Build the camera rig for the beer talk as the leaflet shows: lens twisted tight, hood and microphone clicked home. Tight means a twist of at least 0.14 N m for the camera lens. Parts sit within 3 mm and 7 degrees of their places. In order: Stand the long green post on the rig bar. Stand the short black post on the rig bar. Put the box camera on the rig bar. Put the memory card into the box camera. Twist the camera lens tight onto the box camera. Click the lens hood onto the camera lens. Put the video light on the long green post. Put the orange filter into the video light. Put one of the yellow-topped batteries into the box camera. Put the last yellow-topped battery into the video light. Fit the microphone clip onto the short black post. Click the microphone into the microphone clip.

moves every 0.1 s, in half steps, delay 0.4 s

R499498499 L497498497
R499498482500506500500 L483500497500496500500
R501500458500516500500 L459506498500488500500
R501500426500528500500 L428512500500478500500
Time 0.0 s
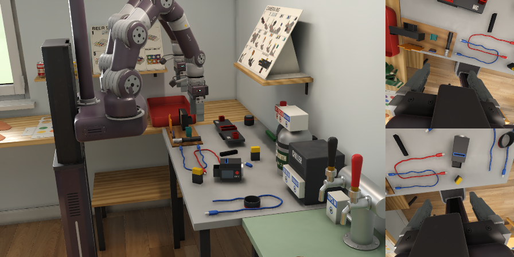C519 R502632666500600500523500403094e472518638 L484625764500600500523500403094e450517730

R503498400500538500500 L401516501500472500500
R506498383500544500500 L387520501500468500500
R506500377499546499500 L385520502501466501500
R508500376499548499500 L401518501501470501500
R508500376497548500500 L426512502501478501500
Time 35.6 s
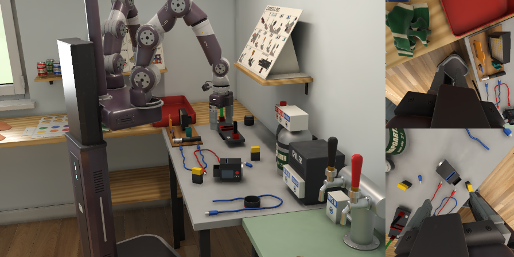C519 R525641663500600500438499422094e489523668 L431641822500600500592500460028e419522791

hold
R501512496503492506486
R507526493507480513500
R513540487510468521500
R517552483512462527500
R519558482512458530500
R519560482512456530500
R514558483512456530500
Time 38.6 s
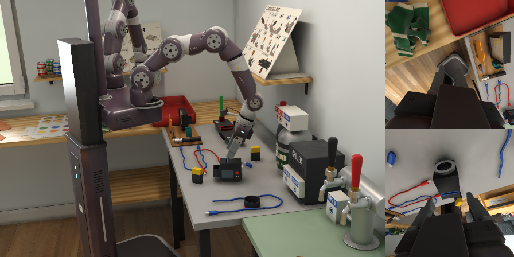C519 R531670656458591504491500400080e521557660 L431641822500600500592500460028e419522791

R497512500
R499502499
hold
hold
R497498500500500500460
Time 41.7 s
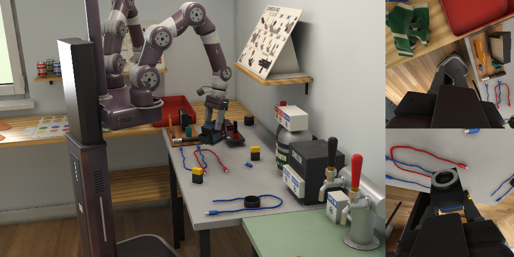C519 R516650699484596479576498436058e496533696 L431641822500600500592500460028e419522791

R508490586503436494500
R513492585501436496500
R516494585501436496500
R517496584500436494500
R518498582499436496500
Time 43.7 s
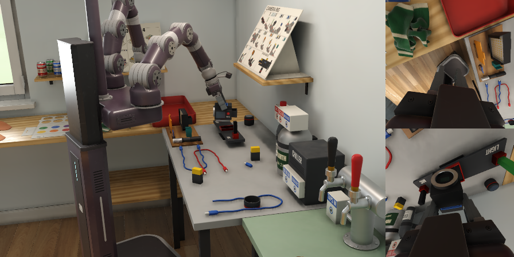C519 R540658787541591504492500600058e488562737 L431641822500600500592500460028e419522791

hold
hold
hold
hold
hold
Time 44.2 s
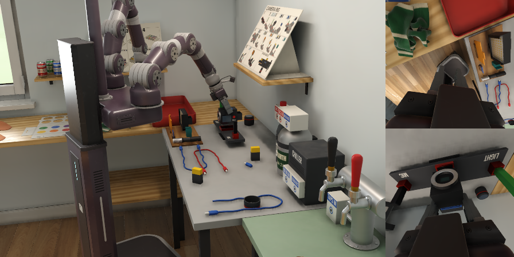C519 R542663790542590506484501599058e490568738 L431641822500600500592500460028e419522791

hold
hold
R499494496
R500494494
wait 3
R499506499
R497514500503498500500
R497512500
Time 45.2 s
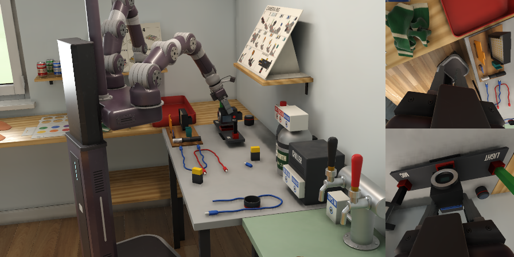C519 R543663789542590506484501599058e490568738 L431641822500600500592500460028e419522791

R500506497501500499500
R500504497
R497504497
R497508497
R499512499
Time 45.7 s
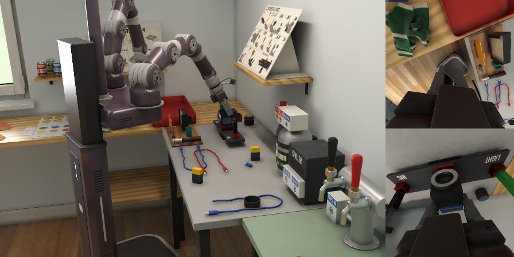C519 R543667790542590508483500599058e490570739 L431641822500600500592500460028e419522791

R500508497
hold
hold
hold
hold
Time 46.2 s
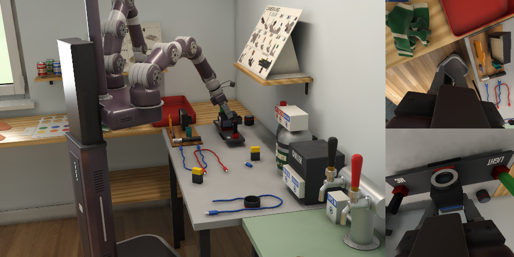C519 R543670790542590508483499599058e491572739 L431641822500600500592500460028e419522791

R500500497500500500512 L516510482503512497537
R497496497 L536526465506528497500
R493476496 L555540447510544496500
R489454491500502500500 L568548437513554493500
R486444471503514500500 L575552431513560493500
R484448449506530503500 L576554429511562492500
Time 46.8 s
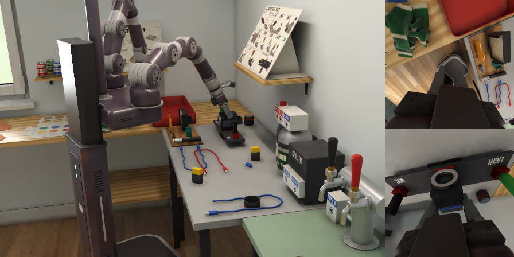C519 R543670790542590508483499599070e491572739 L433643820501600501589500455042e422523791

R486462419508546506500 L579554426513562490500
R489476397511558506500 L582556424510562487500
R489482385511564506500 L582558424505558482500
R486484385513566507500 L575560428499550479500
R486484385513566507500 L550556449496532484500
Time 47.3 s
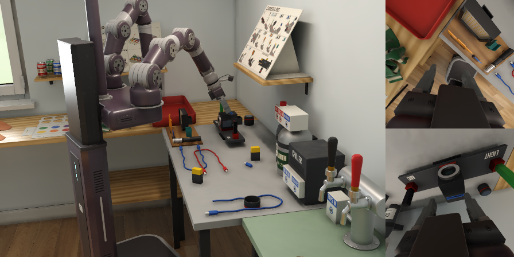C519 R539658783542591505498496600070e488557734 L452657804509599510555503417065e442533789

R485486384511566506500 L523548472497514491500
R484486385511564506500 L507528490
R485484387513564507500 L500510497500502497500
R485484387513566507500
R485486387513566507500
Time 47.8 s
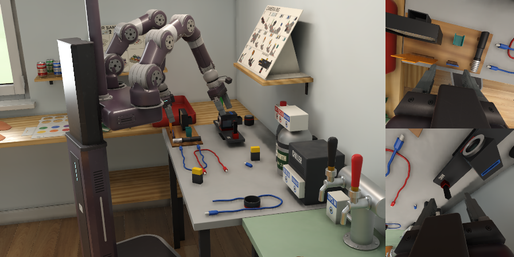C519 R536654753536593493554485583070e489544721 L470673788524597506517501402065e459549786

R485486387513564507500
R484484388513564507500
R485484389511566506500
R482484389510566507500
R483484391511564509500e508472436 Le499500499
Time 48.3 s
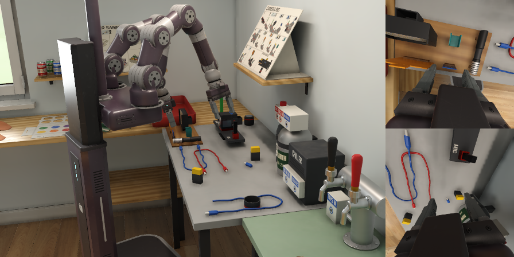C519 R532650721523597488593482531070e490534704 L470675788526597505516501401065e459551787

R485484392513564507500
R485484392513564507500
R483484394513564507500
R486484397511564506500
R487484404511560506500
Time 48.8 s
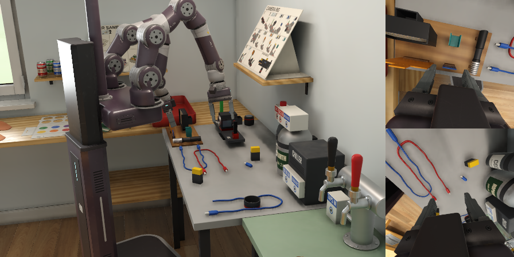C519 R529645692509599490595488472070e491527687 L470675788526597505516501401065e459551787

R489486422510548504500
R491490445506534503500
R495496472501518501500
R499498490
hold
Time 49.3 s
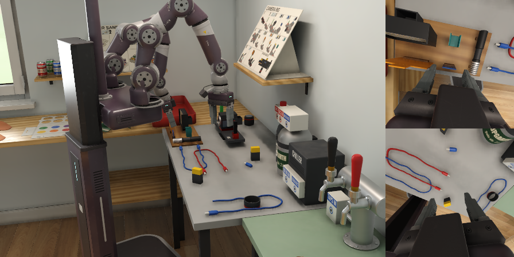C519 R526642668501600499570498428070e489523670 L470675788526597505516501401065e459551787

hold
hold
hold
hold
hold
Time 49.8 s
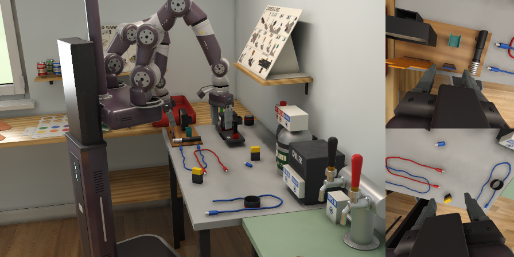C519 R525641663500600500561500421070e489523668 L470675788526597505516501401065e459551787

hold
R496500501
hold
R499498501
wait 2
L497518500499500499500
L496538499
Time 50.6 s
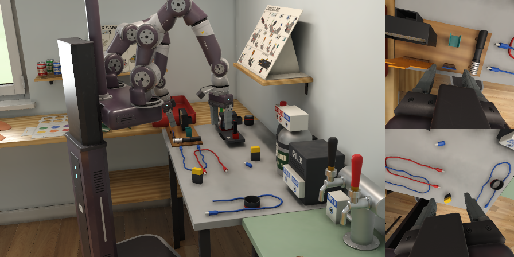C519 R525641663500600500561500421070e489523668 L470675788526597505516501401065e459551787

R497498500 L496546499500498497500
L499542499501498499496
L496528499
L497512500500500500496
hold
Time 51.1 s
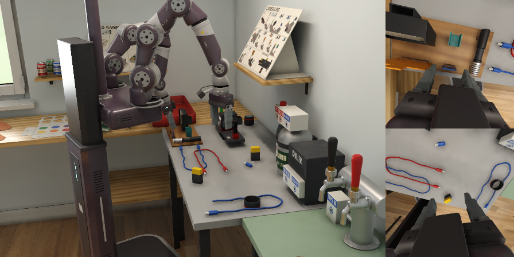C519 R525641663500600500561500421070e489523668 L470682788527596505517500401065e462558789

L499500499500500500496
hold
L497498500500500500496
hold
L499498501500500500496
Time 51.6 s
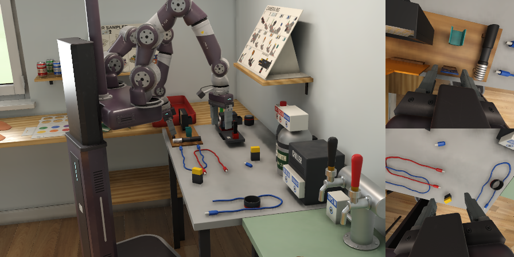C519 R525641663500600500561500421070e489523668 L470686787526596505517501401053e463562789

hold
L499498499500500500496
hold
L499500499500500497496
hold
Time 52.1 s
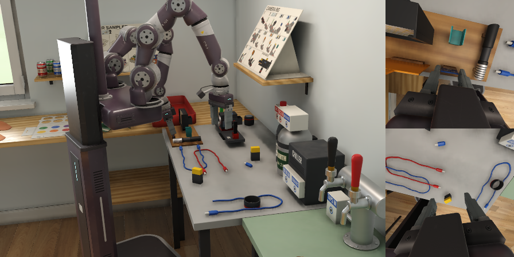C519 R525641663500600500561500421070e489523668 L470686788526596505517501401045e463562790

L499498501500500500500
hold
hold
hold
L497478500
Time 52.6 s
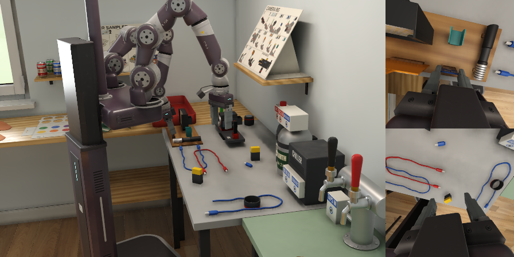C519 R525641663500600500561500421070e489523668 L470686787527596505517501401042e463562790

L497454500
L496432501500492500500
L491418506500484500500
L484402510499476501500
L480390514499470501500
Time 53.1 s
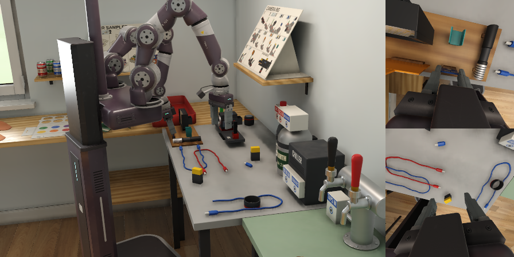C519 R525641663500600500561500421070e489523668 L470681787527596505517501401042e462557789

L477390514499468501500e412396449
R497498500500500500500 L479396512499468501500e402412442
L483418511499474501500e419436451
L489442508500482503500e444460465
L494472506e473480484
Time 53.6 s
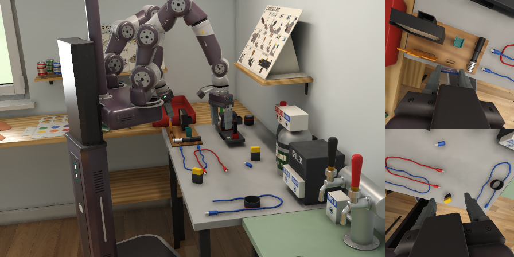C519 R525641663500600500561500421070e489523668 L467658790525596510536500407042e445531779

Le493494496
hold
hold
L497498500 B501500499
B507501491
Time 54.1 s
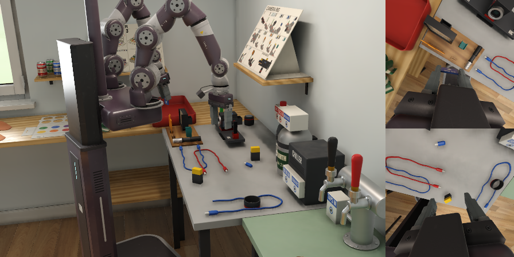C519 R525641663500600500561500421070e489524668 L464642792522597514551501414042e432521772

B518502476
B532504459
B543504445
B549504436
B552504433
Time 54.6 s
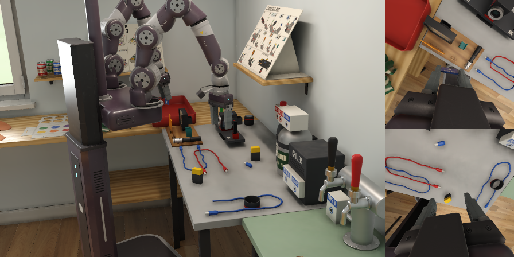C519 R525641662500600500560500420070e490524668 L466642791523596513549501413042e437521773

B551505434
B546504439
B538503450
B526503465
B513502483
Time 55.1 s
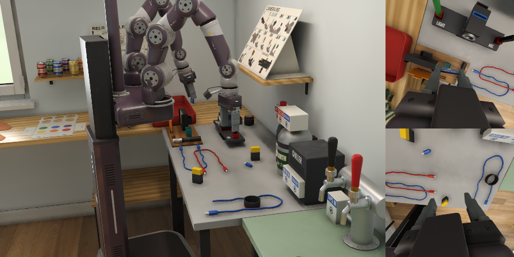C519 R534641653500600500541500409070e501524665 L505643792524597508529500404042e473521780

hold
hold
hold
hold
hold
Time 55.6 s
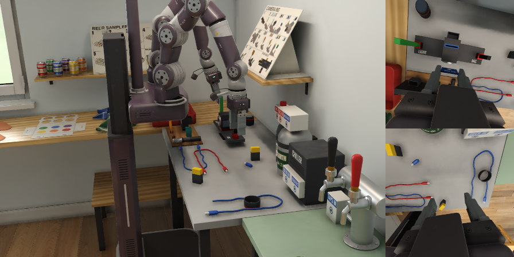C519 R538641646500600500528500404070e506523663 L528643788525597505516501401042e491521780

hold
hold
hold
L518508505
L542520509
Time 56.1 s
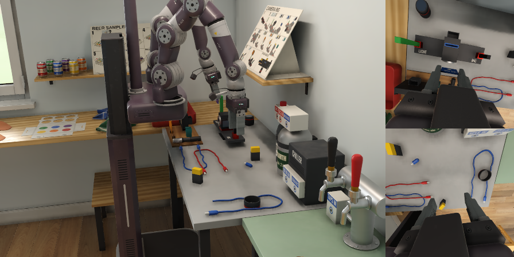C519 R538641646500600500528500404070e506524663 L528643788525597505516501401042e491521780

L566532514
L576538515500500497500
L558540511
L528536506
L508520503
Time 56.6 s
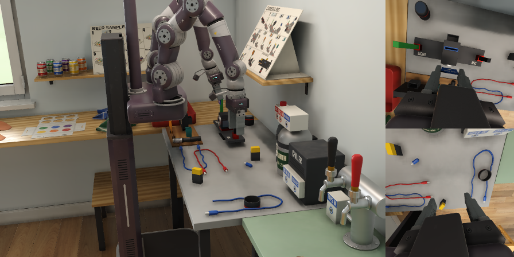C519 R538641646500600500528500404070e506524663 L534646789525597505516501401042e499526782

hold
hold
L499500501
hold
hold
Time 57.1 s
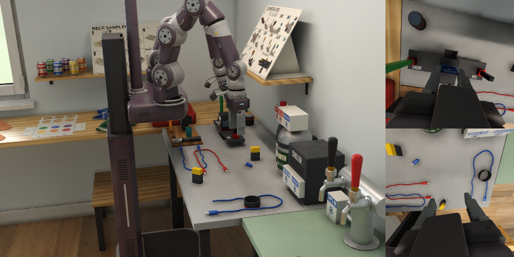C519 R538641646500600500528500404070e506524663 L544654791526596505516500401042e508533784

hold
L499504501500498500500
L500512500
L500512500501498499500
L499508501
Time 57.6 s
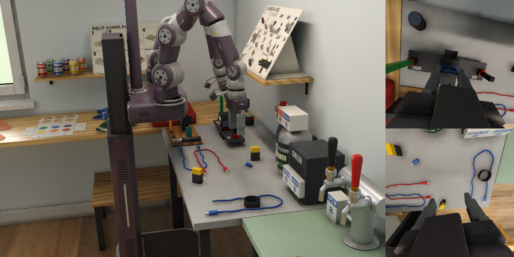C519 R538641646500600500528500404070e506524663 L544654791526596505516500401042e508533784

L497506503
L496508501
L497514500
L499520501
L499522501
